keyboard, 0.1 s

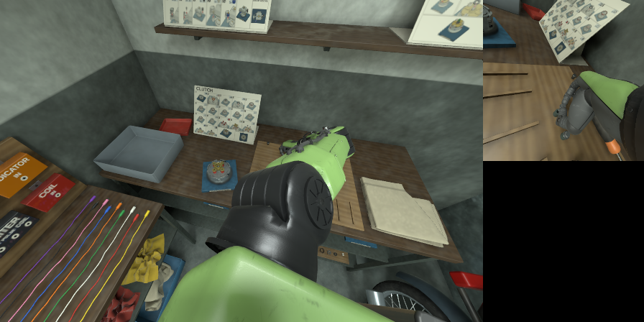R 246 715 587, -11 99 -7, -55 0 83, 2, tips 18 33 106, 19 55 109, 6 45 65, -10 43 57. Base. Head -66 52. Camera 762, 0 79 61, 100 0 0

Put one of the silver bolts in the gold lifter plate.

> a7 r6 q3 x2
